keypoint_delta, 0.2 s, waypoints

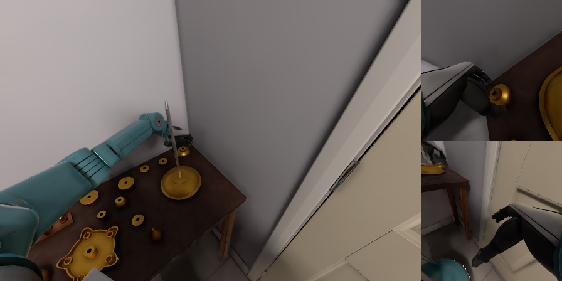R 239 589 -30, -47 86 21, 41 0 91, 96, tips 15 -12 123, 21 106 124, 4 106 125. L -127 569 579, 0 100 0, -69 0 -72, 44, tips 15 -7 124, 16 -86 125, 6 -44 74. Base. Head 24 42. Camera 602, 0 67 74, 100 0 0

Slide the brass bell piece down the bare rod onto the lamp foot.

R500500500 L501512501504500504496500496t500499500i500501500m500500501 B500500500
